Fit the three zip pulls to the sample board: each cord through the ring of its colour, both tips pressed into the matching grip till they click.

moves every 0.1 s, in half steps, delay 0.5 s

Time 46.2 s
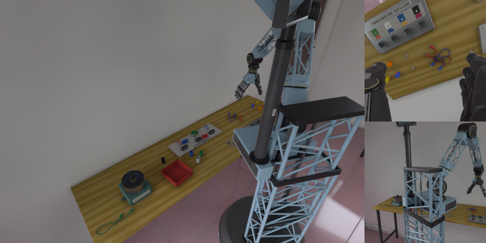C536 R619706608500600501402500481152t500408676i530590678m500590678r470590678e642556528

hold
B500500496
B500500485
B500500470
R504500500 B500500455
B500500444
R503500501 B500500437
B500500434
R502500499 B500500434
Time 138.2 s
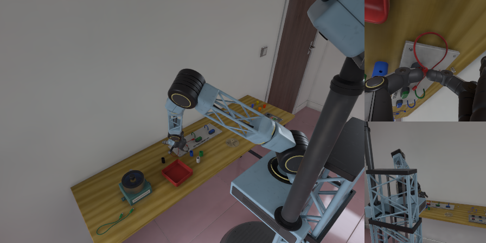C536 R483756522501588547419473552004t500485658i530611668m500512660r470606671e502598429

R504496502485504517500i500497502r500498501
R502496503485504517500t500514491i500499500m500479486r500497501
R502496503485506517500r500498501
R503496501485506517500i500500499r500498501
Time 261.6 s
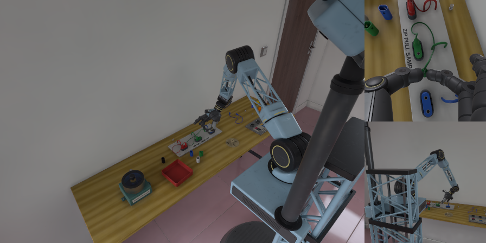C536 R531750561443577473456499590004t500484658i530595676m500512661r470607671e569602509

R499504498t500511493i500498501m500483489r500499500
R502502499499500503500t500508495i500497501m500488493r500498501
Rt500507496i500498501m500490494r500498501
R500500500r500496502
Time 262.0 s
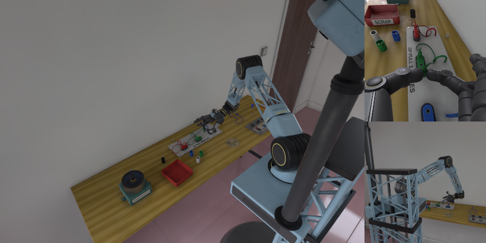C536 R530750559423550461453498588004t500484658i530595676m500512661r470607671e585618521

R492498495499500498500i500501500
R485500488
R475502480498500497500i500501499m500490495r500497501
R466502474
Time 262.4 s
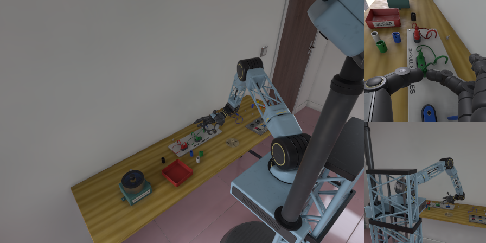C536 R531751558421547460453497588004t500484658i530593677m500512661r470605672e588622523

R468504476500500496500r500497501
R476508482r500496502
R490510492
R496510498
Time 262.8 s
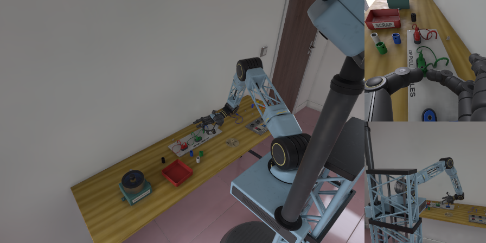C536 R529751557422547460453498588004t500484658i530594677m500512661r470601674e587621523

R500508500
hold
hold
hold
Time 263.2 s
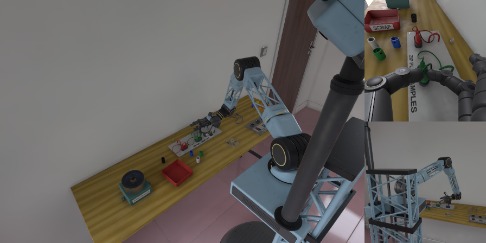C536 R523752552423549459453500588004t500485658i530594676m500512661r470597675e583619521

R499500498
R497502499
hold
R500502500
R500502500
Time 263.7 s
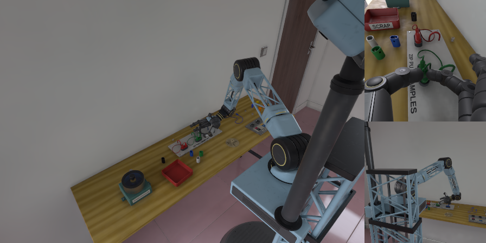C536 R523754552423549459453500588004t500485658i530594676m500512661r470596676e583621522

R500504500
hold
hold
hold
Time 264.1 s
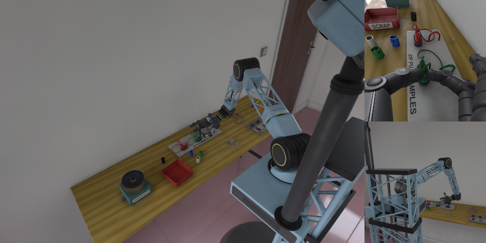C536 R522754552423549459453500588004t500485658i530594676m500512661r470596676e583621522

hold
hold
hold
R501502497
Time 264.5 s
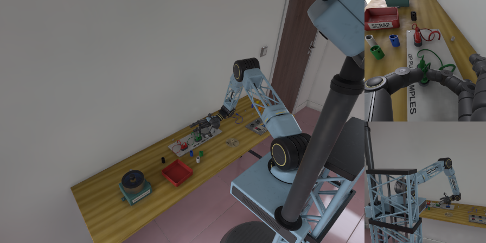C536 R522755552423549459453500588004t500485658i530594676m500512661r470596676e583621522

hold
R500504500m500489494r500499500
R500504500t500508495m500486492
R500506500t500510494m500485491e493506500
R500506500t500511493m500483489
R500506500t500512493m500481488
R500504500t500513492m500479487
hold
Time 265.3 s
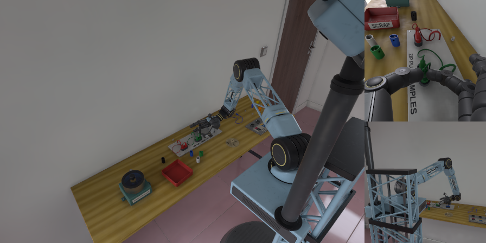C536 R522755552423549459453500588004t500485658i530594676m500512661r470595676e583621522

hold
Rm500479486
hold
hold
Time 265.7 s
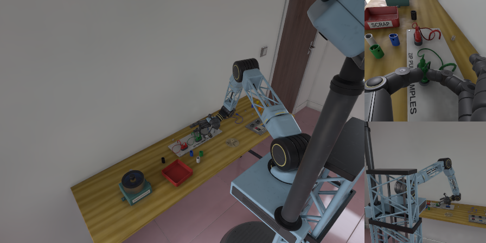C536 R522755552423549459453500588004t500485658i530594676m500512661r470595676e582622522

hold
hold
hold
hold
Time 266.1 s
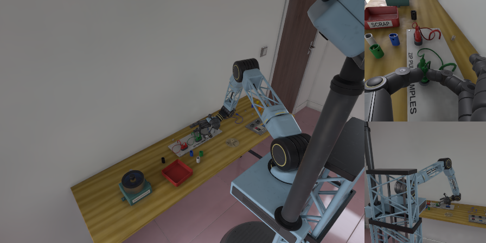C536 R522756552423549459453500588004t500485658i530594676m500512661r470594676e582622522

hold
hold
hold
hold
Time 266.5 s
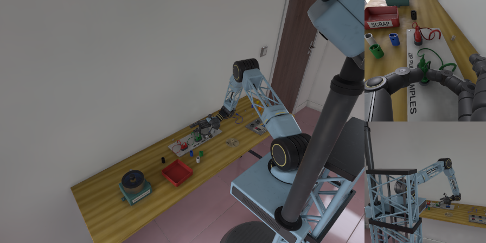C536 R522756552423549460453499588004t500485658i530594676m500512661r470594676e582622522

hold
Rr500505498
Rr500513493
hold
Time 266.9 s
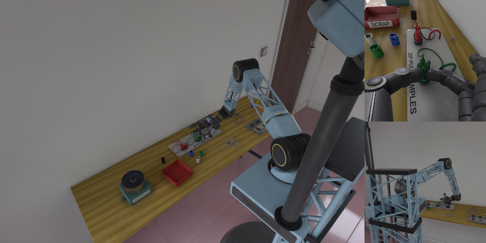C536 R522756552423549460453499588004t500485658i530594676m500512661r470595676e582622522

Rr500512493
Rr500512492
Rr500512492
Rr500512492
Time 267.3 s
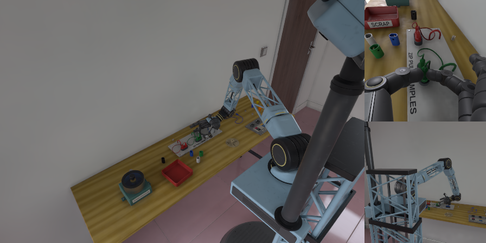C536 R522756552423549459453500588004t500485658i530594676m500512661r470595676e582622522

Rr500510492
Rr500509493
hold
hold
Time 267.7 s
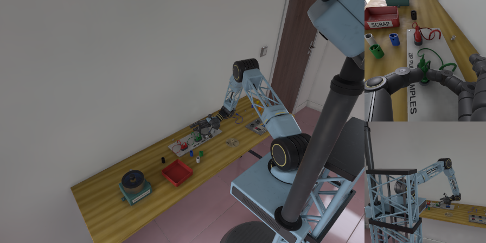C536 R522756552423549459453500588004t500485658i530594676m500512661r470611667e582622522

R500500500497500507500
R501500502495500510500
R503500501493500512500
R503500501493500512500
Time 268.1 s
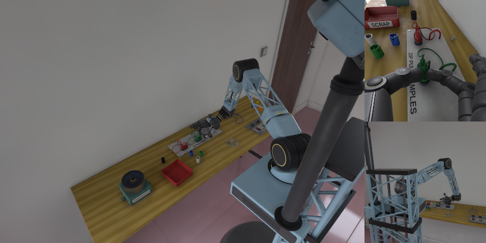C536 R522756552423549459453500588004t500485658i530594676m500512661r470624657e582622522

R500500500495500510500
R501502502495500508500
hold
R500500500
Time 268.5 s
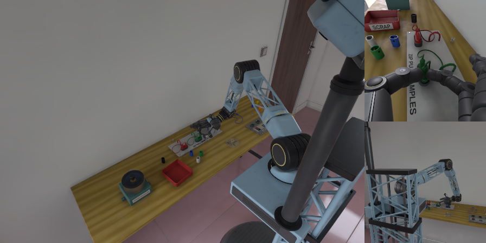C536 R523755552421544458453500588004t500485658i530594676m500512661r470626656e584624523

hold
hold
hold
hold
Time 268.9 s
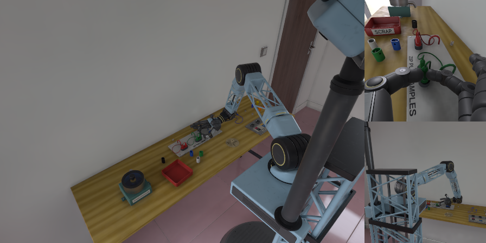C536 R523755552418537456453500588004t500485658i530594676m500512661r470626656e587629525

hold
R497500499
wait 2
R500502500
hold
R500504500
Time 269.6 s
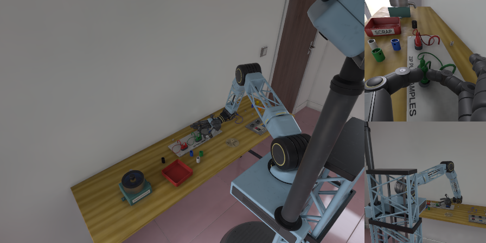C536 R523755552418537456453500588004t500485658i530594676m500512661r470626656e587629525

R500504500
R500504500
R500506500
hold
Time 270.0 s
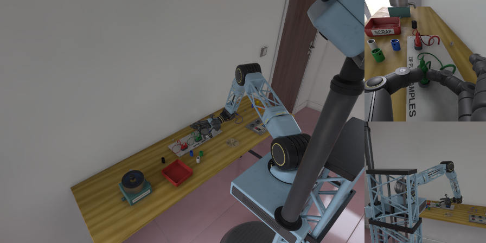C536 R522755552418537456453500588004t500485658i530594676m500512661r470626656e587630525

hold
hold
R500502500
R500500500
